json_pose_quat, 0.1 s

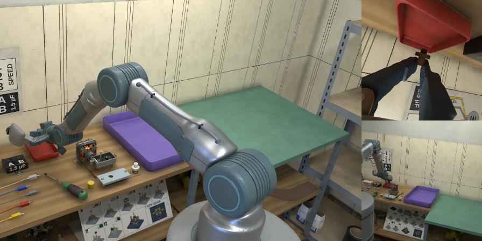R 897 -129 72, 87 -14 -47, 16 99 0, 10. Camera -208 717 930, 44 -76 -48, -82 -55 12
{"arm": {"position": [0.897, -0.129, 0.072], "rotation": [0.511, 0.066, 0.856, -0.042], "gripper": 0.010}}

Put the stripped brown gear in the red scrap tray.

{"arm": {"position": [0.897, -0.129, 0.063], "gripper": 0.000}}
